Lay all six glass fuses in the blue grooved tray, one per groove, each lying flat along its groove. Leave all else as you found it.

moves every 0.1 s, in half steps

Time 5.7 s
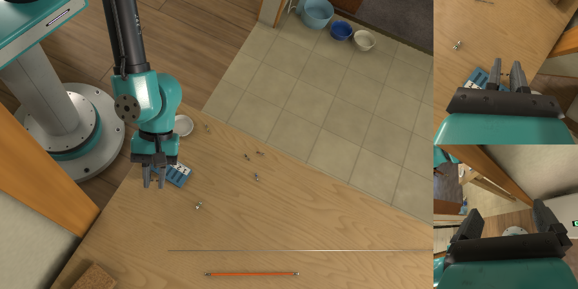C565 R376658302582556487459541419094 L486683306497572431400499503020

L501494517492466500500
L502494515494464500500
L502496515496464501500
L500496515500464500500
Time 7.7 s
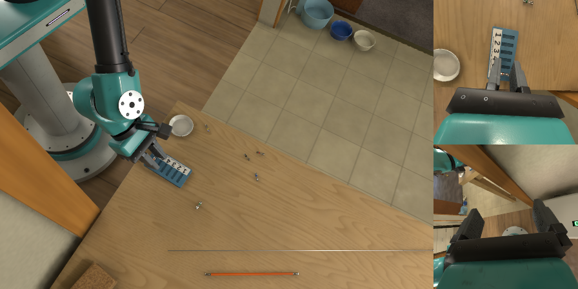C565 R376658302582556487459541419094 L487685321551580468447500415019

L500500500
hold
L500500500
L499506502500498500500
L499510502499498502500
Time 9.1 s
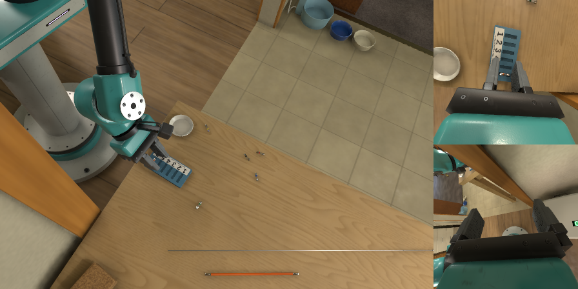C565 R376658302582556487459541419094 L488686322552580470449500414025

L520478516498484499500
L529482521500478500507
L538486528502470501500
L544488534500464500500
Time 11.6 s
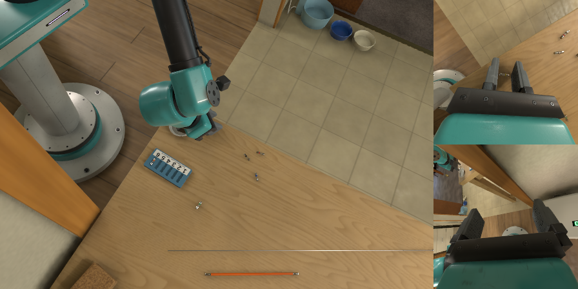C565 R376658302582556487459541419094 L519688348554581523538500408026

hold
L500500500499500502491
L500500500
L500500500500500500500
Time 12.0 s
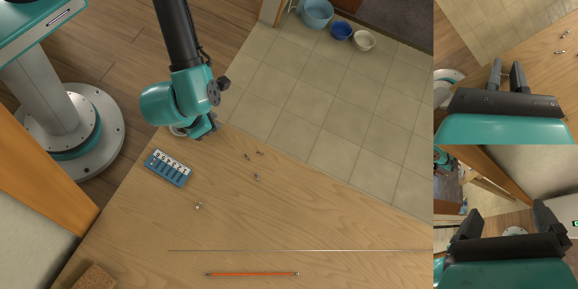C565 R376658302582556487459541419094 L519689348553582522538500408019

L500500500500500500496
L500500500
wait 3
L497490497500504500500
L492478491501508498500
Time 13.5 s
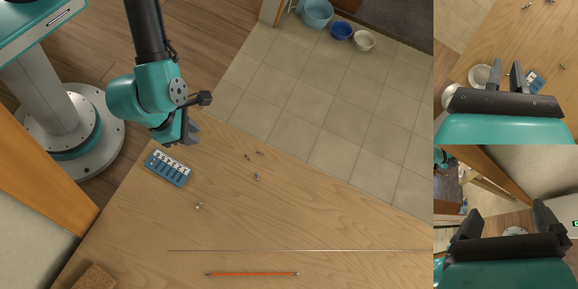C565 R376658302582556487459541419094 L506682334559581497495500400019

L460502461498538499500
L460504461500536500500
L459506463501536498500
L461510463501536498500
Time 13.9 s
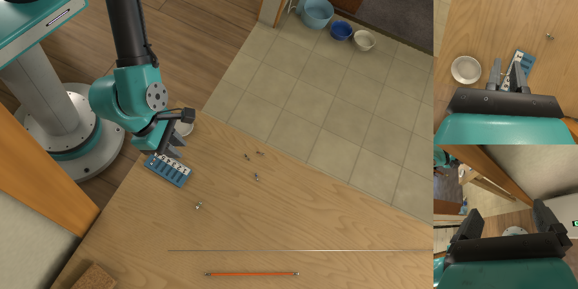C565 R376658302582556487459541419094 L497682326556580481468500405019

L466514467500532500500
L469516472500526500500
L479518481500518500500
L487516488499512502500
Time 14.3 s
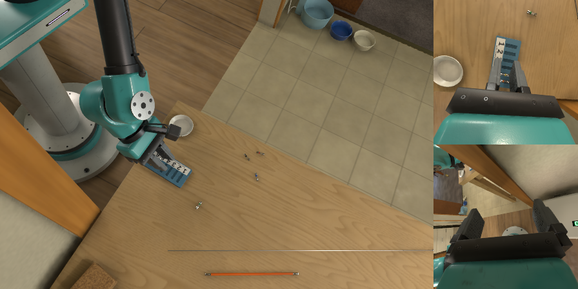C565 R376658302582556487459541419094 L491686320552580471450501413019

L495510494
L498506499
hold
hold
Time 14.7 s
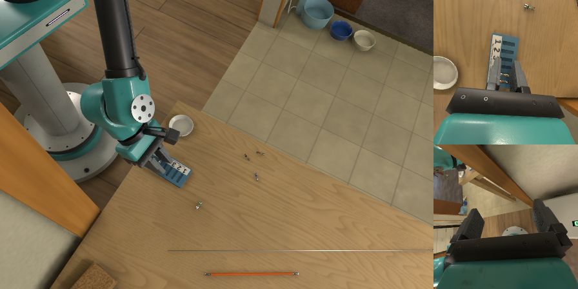C565 R376658302582556487459541419094 L490687319550581469448500415019

hold
L500500500500500500510
L500500500500500500506
hold
hold
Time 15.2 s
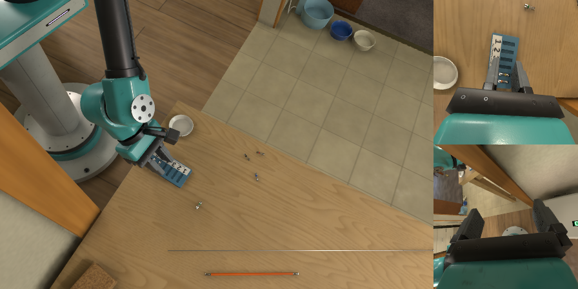C565 R376658302582556487459541419094 L490687319550581469448500415025

hold
hold
L506490500501496498500
L514482502501492498500
L525480506500484500500
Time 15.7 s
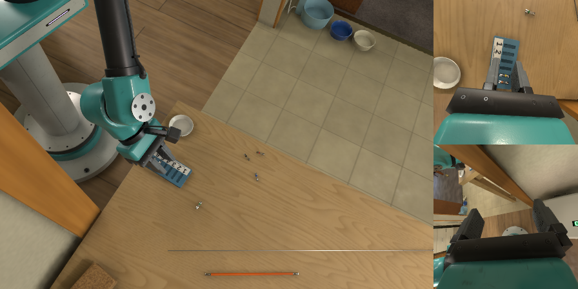C565 R376658302582556487459541419094 L492685319552580471450500413025

L538484507498478499507
L548486508499470498500
L553488510501466498500
L557490511502462499500
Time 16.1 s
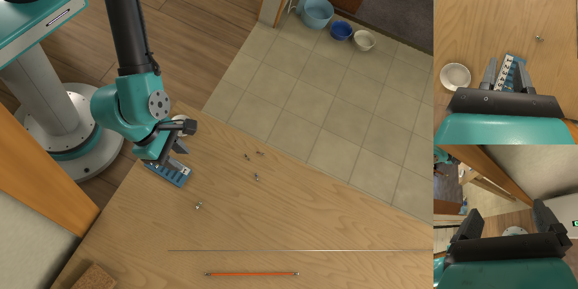C565 R376658302582556487459541419094 L500682321557580480466500406032

L557494511502464499500
L555498510501464498500
L555498510500464500500
L555500510501464498500
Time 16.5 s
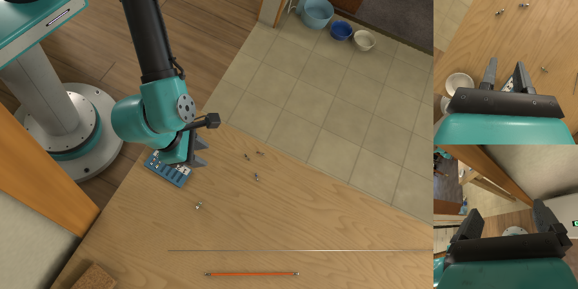C565 R376658302582556487459541419094 L513681324560580499496501400032

L557500511501462498500
L553502510501464498500
L555502510501464498500
L553506512501464498500
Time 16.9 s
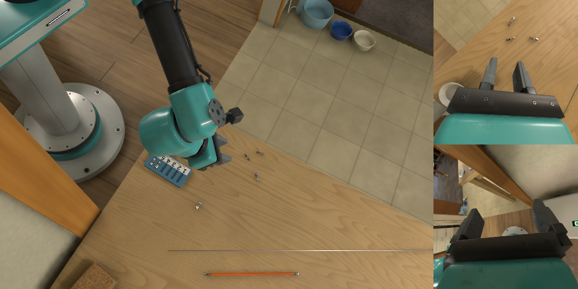C565 R376658302582556487459541419094 L526682326559579516524502403032

L553506510501464498500
L555508510501464498500
L553512512499464498500
L545514509499470498500
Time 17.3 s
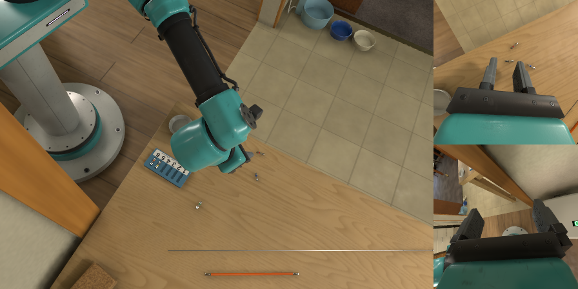C565 R376658302582556487459541419094 L536683328554579530547502412032

L538514507499476498500
L524516505501484498500
L513514504501490498500
L506508502
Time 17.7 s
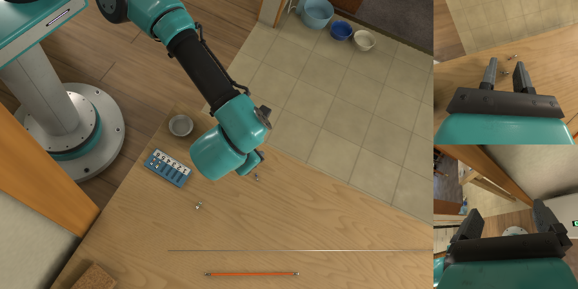C565 R376658302582556487459541419094 L542686330549578538560501420032

L504504501
L500502500
hold
hold
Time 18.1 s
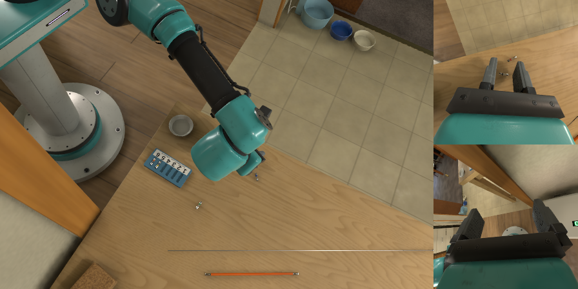C565 R376658302582556487459541419094 L543687330549578538561501421032

L501506498500500500494
L501512498
L500512500
L500504500
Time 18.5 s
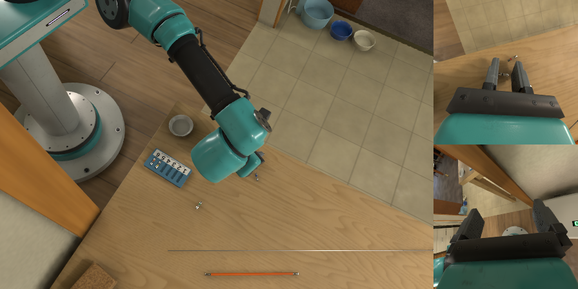C565 R376658302582556487459541419094 L543689330549578538561501421026

hold
L500500500500500500491
L500500500
hold
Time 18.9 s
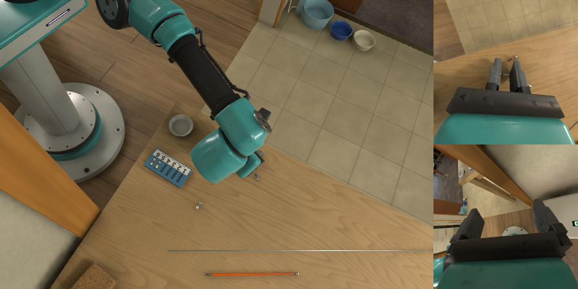C565 R376658302582556487459541419094 L543689330549578538561501421019

L500500500500500500496
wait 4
L496490499500502500500
L490482497500508500500
L481478494499516502500
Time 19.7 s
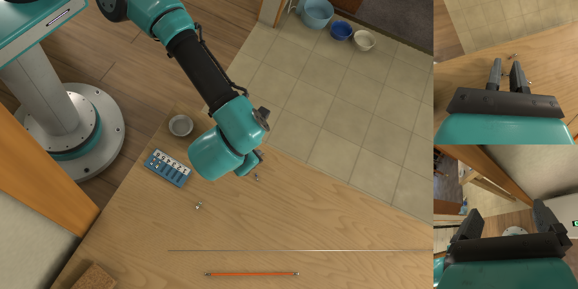C565 R376658302582556487459541419094 L542687330550578537559500419019

L471480493501522502500
L459480490501528502500
L452484488501534502500
L452488488499536502500
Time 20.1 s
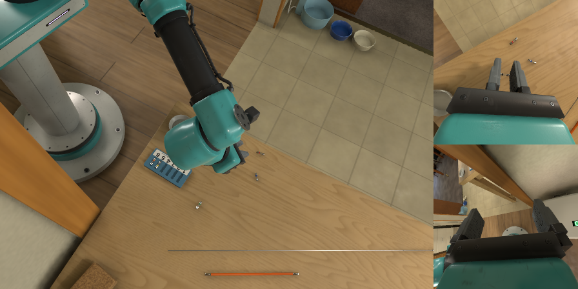C565 R376658302582556487459541419094 L533683327557579525538502408019

L450492487499536502500
L448494486499536502500
L448496486499538502500
L450498487499536502500
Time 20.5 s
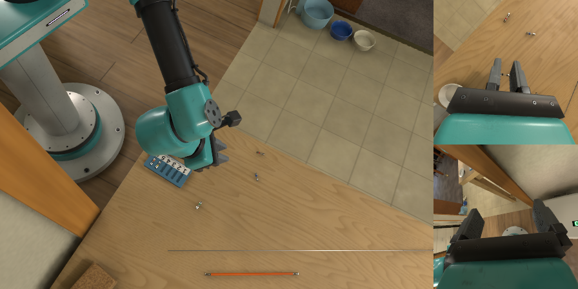C565 R376658302582556487459541419094 L522682324561579508511502401019

L447498488499536502500
L449502489499536502500
L448502486499536502500
L448504486499536502500
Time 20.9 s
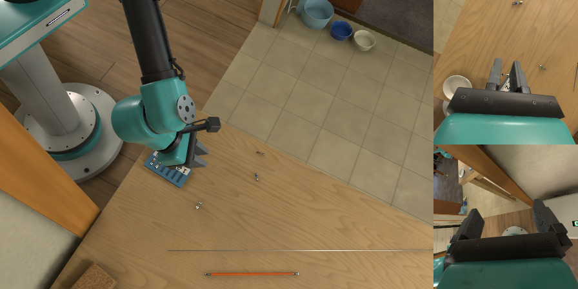C565 R376658302582556487459541419094 L512682322560580493488501401019

L445506488499538502500
L447508488499538502500
L448510486499536502500
L453512488499532502500
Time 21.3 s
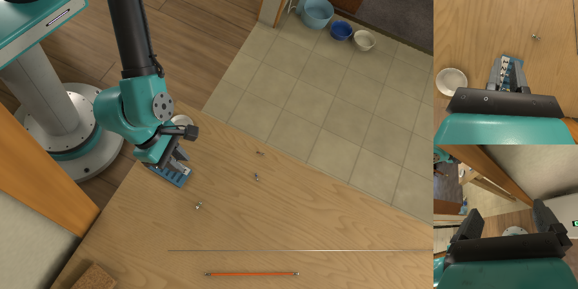C565 R376658302582556487459541419094 L499684318554580475458501409019

L461514490499526502500
L473516494499518502500
L482516497500512500500
L492510498
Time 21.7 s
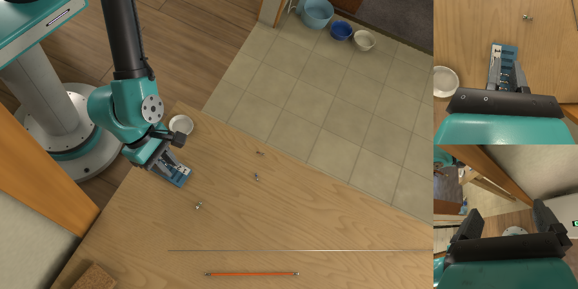C565 R376658302582556487459541419094 L494687317551580469447500415019

L496506499
L500502500
hold
hold
L500500500500500500510
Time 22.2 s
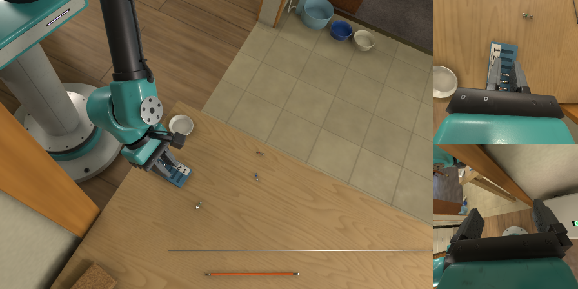C565 R376658302582556487459541419094 L494687317551580469447500415019

L500500500500500500506
hold
hold
hold
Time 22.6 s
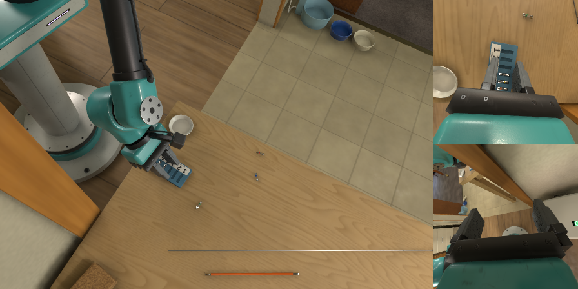C565 R376658302582556487459541419094 L494687317551580469447500415029

hold
hold
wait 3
L506490502498504499500
L512482502497508497500
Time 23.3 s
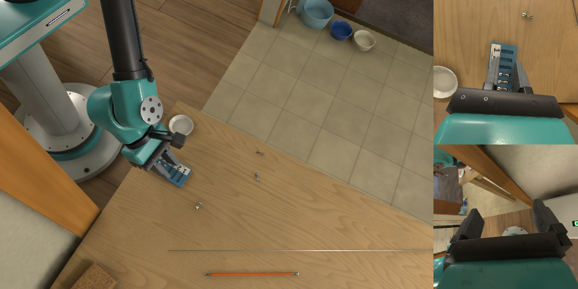C565 R376658302582556487459541419094 L494687317550580468446500416025

L522480502495514494500
L532484505493522494507
L544484507490528491500
L550486509489532488500
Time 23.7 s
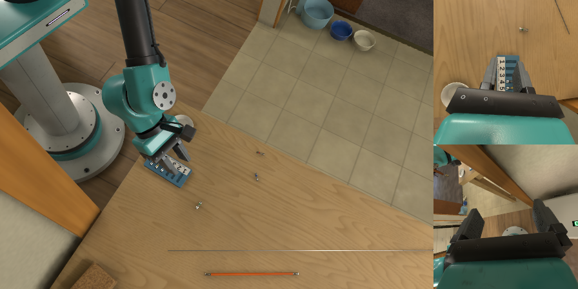C565 R376658302582556487459541419094 L501683318549575456434499425032

L550490509488532490500
L550492509488532490500
L548494508488534490500
L546496507490534493500
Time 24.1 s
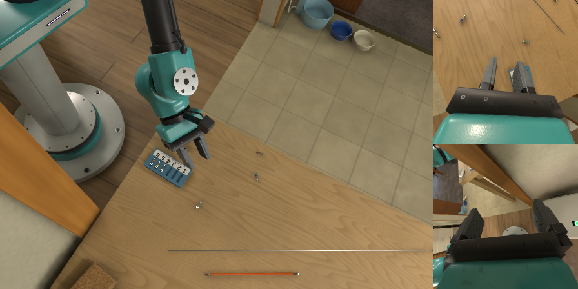C565 R376658302582556487459541419094 L511681320541567438417499444032

L535498508493526496500
L524500505497518497500
L518498501498514499500
L518500503500512500500
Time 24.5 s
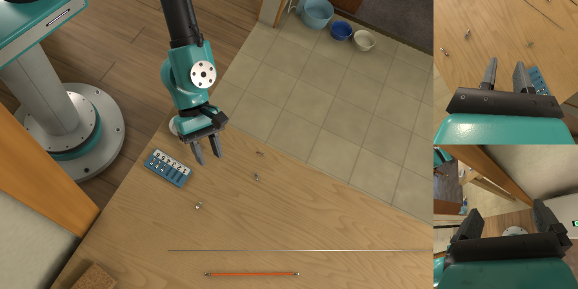C565 R376658302582556487459541419094 L517681321532564430409499458032

L518498503500512500500
L523498501500518500500
L537500503502528501500
L546502506504534501500
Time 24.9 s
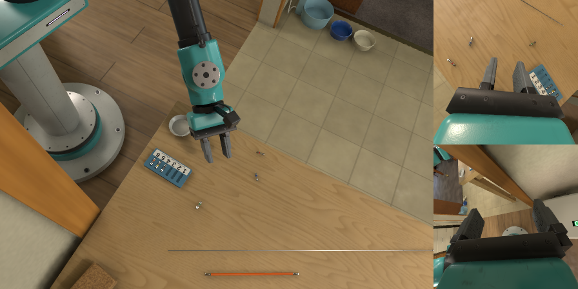C565 R376658302582556487459541419094 L523681322521564426404499472032

L548502508508536502500
L550504509510534501500
L550506509513532500500
L554508508515534498500
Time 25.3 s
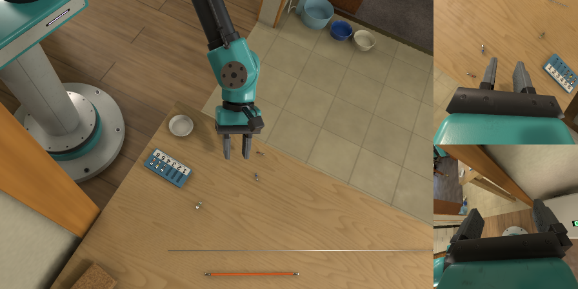C565 R376658302582556487459541419094 L533681324502569428400499497032

L556512508515534498500
L553514510513530498500
L548516508509528497500
L536516507507522498500
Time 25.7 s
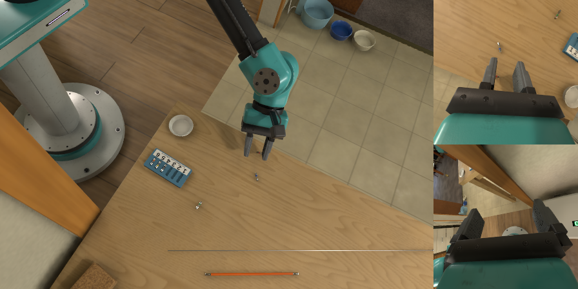C565 R376658302582556487459541419094 L545684326486576437402500521032

L523516507504512499500
L510512501501506498500
L504508499
hold
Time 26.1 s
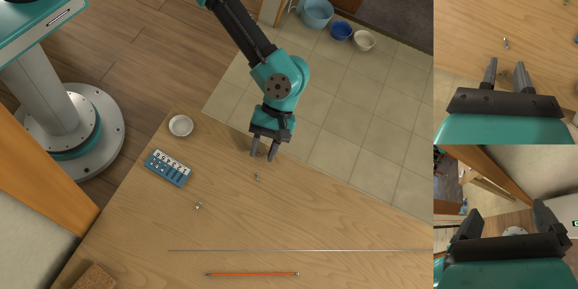C565 R376658302582556487459541419094 L548687327483578439404501528032

L502500501500500500500
hold
L500500500
hold
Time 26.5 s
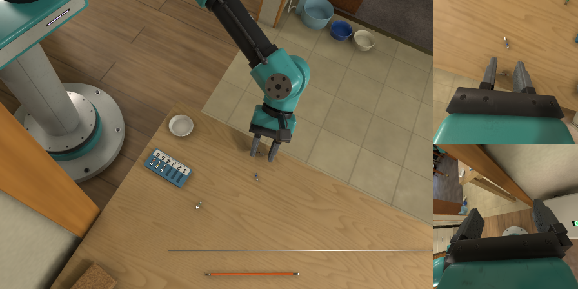C565 R376658302582556487459541419094 L548687327483578439404500528032

L500502500500500500494
L499508502
L499510502
L500508500
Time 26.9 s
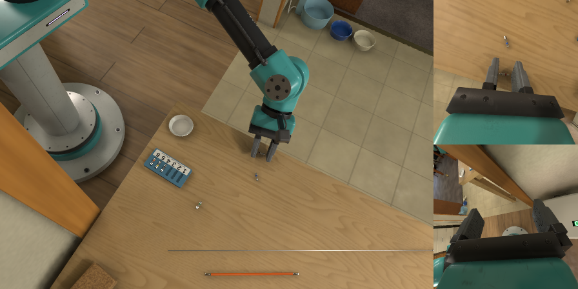C565 R376658302582556487459541419094 L548688327483578439404501528026

hold
hold
L500500500499500502491
hold
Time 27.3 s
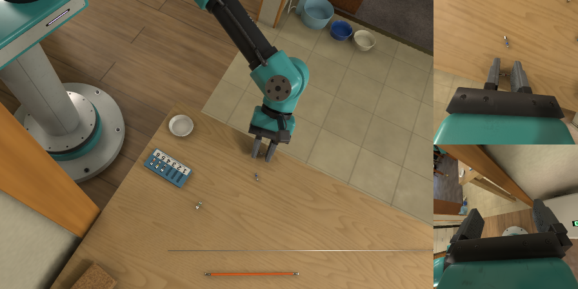C565 R376658302582556487459541419094 L548689327482577439404500528020

hold
L498500499500500500496
hold
L500500500
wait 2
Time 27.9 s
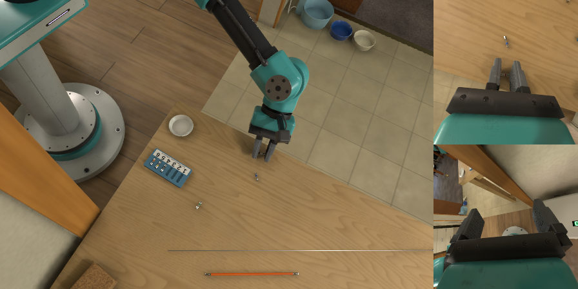C565 R376658302582556487459541419094 L548689327482577439404500528019

hold
L494490498500496500500
L489480497498492499500
L476476495496486501500
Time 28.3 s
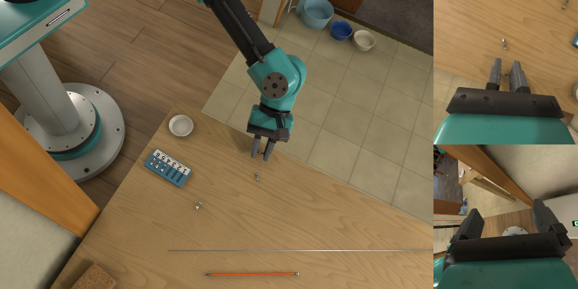C565 R376658302582556487459541419094 L547687327484577438403500525019

L465478492493480502500
L455480489489472503500
L449484489487468502500
L449488489485466502500
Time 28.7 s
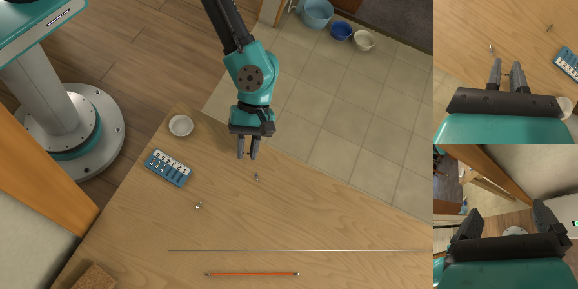C565 R377658302582556487459541419094 L536682324498571429400500502019

L447488488485466500500
L454494493487466500500
L455494491488464498500
L455498491492464498500
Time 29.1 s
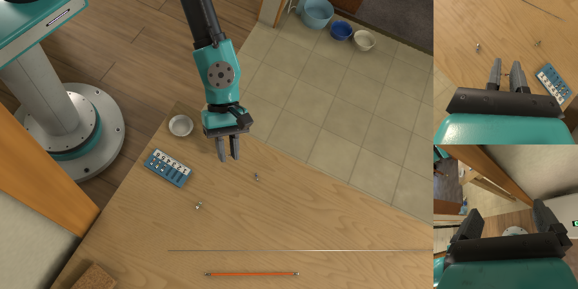C565 R376658302582556487459541419094 L526681322519564425403500476019

L457498491496466499500
L467500492498474499500
L480500496500484500500
L484502497502488501500
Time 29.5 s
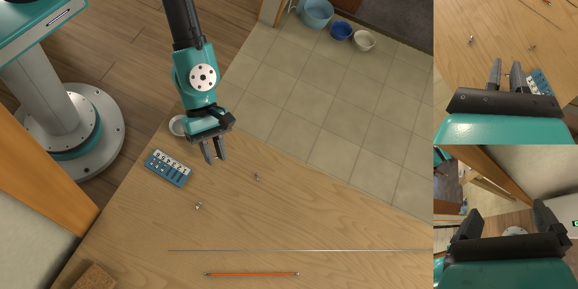C565 R376658302582556487459541419094 L520681320532563429409500459019

L484502497502488501500
L485500495502488501500
L483500495503484503500
L471502493507476504500
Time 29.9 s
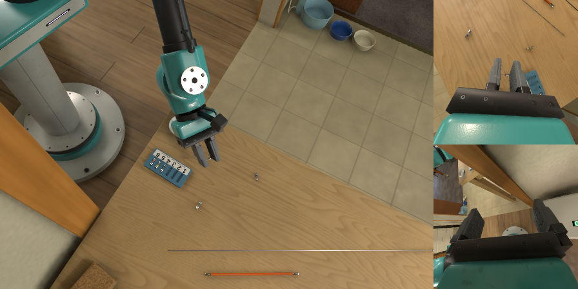C565 R377658302582556487459541419094 L516681320539565435414500448019

L461504490510470507500
L455506491512468510500
L453510490511466512500
L451510489511466512500
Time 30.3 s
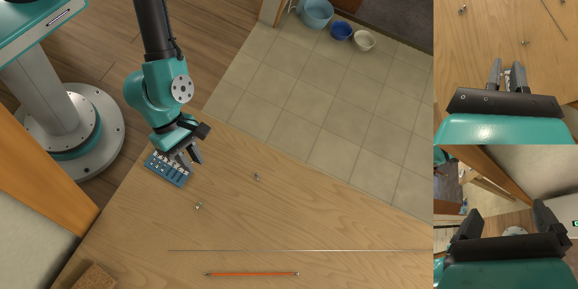C565 R377658302582556487459541419094 L506682317548573451430499429019

L453514490511468512500
L459516492512472510500
L467516492510476509500
L476516495507484506500
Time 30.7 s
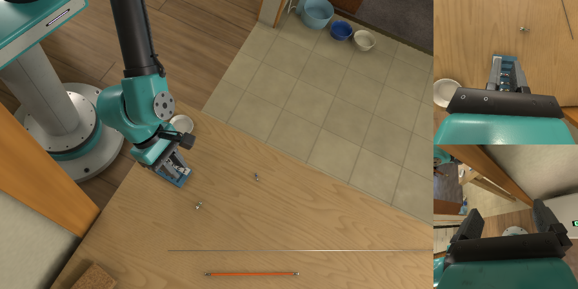C565 R376658302582556487459541419094 L498686315551580467445500416019

L487514496503490503500
L494508498
L498504499
L500502500499500502500
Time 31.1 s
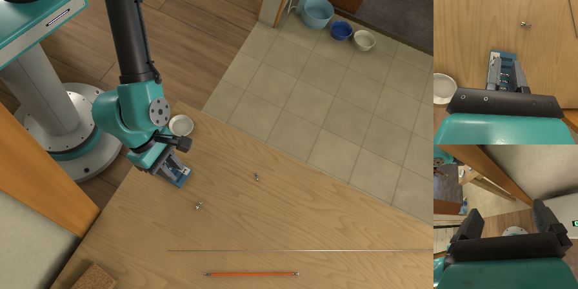C565 R376658302582556487459541419094 L497687315551580469448500415019

L500502500
hold
hold
L500500500500500500510
L500500500500500500506
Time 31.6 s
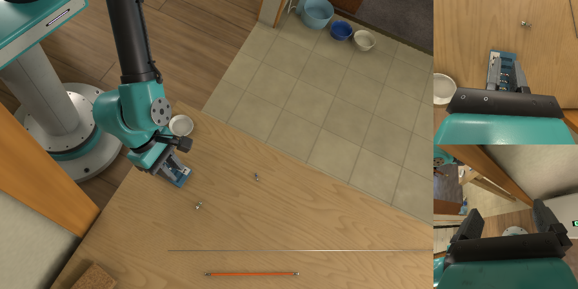C565 R376658302582556487459541419094 L497687315550581469448500415019

hold
hold
hold
hold
L503488497501500498500
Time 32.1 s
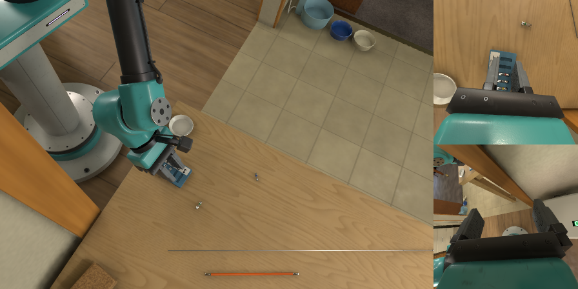C565 R376658302582556487459541419094 L497687315550581469448500415025

L509478490
L522472475499502498500
L535476460497504497507
L548486444497504497500
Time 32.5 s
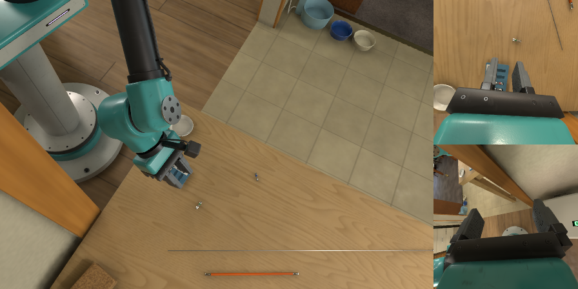C565 R376658302582556487459541419094 L501682310551579468446500416029

L559498434499506498500
L554512439499506498500
L545520449
L526522468498502499500
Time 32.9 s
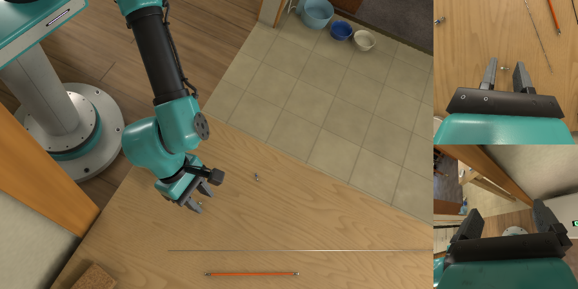C565 R376658302582556487459541419094 L513685297551579466444500417032

L513520485498502499500
L504512493
hold
L500502500
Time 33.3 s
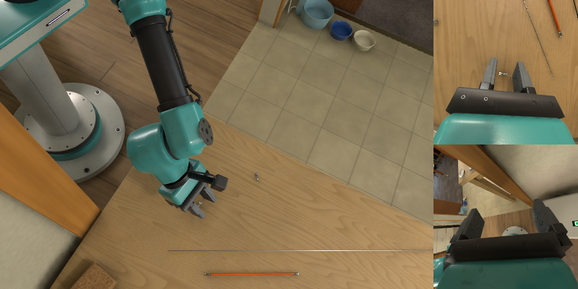C565 R376658302582556487459541419094 L514687295551578465443500418032

hold
hold
hold
L500504500500500500494
L500510500
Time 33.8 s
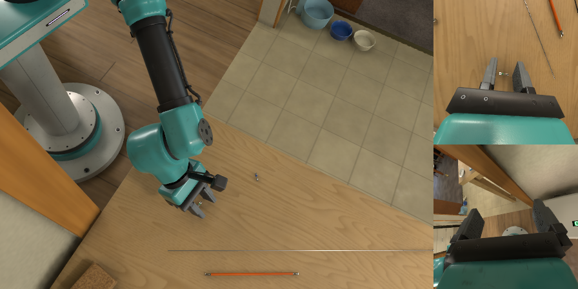C565 R376658302582556487459541419094 L514688295551578464443500418027

L500510500
hold
L502502501
L502502501500500500491
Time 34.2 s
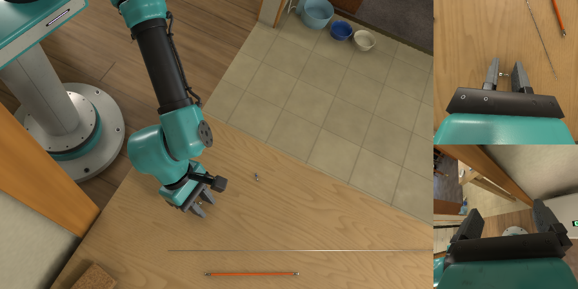C565 R376658302582556487459541419094 L514689295551578464443500418022

L500500500
hold
L500500500500500500496
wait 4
L498488501
